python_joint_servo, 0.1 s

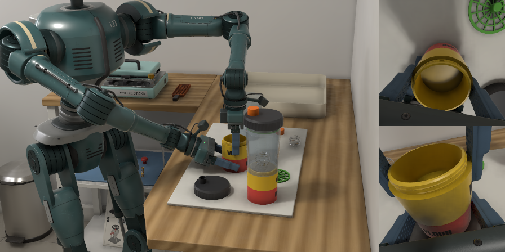R joints 72 -9 -123 76 -13 -46 -65, 477 218 30, 67 64 -38, 69 -72 1, 78. L joints 92 44 -109 95 -90 73 -85, 479 220 84, -1 1 -100, 69 -73 -1, 79. Torso joints 467. Base. Camera 1564 -962 799, -68 63 -38, 68 73 -3
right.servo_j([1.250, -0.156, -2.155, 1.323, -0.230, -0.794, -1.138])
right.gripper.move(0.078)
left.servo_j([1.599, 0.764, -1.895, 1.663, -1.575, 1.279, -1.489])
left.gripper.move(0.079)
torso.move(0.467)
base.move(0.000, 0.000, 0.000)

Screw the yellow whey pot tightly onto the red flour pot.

right.servo_j([1.250, -0.156, -2.154, 1.322, -0.231, -0.791, -1.136])
right.gripper.move(0.073)
left.servo_j([1.588, 0.765, -1.885, 1.664, -1.582, 1.278, -1.907])
left.gripper.move(0.070)
